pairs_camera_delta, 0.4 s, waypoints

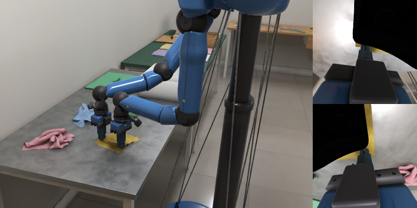R -263 158 1632, -3 92 38, -57 30 -76, 2. L -164 189 1570, -4 92 38, 58 -29 76, 2. Base. Camera 1612, 4 -92 -38

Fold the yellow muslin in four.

R: position x=-2 y=+7 z=+0 rotation rx=+0.1 ry=-0.1 rz=+0.4 grip=+12 | L: position x=-2 y=+6 z=-1 rotation rx=+0.0 ry=+0.0 rz=-0.1 grip=+12 | base forward=+0 left=+0 turn_left=+0.0
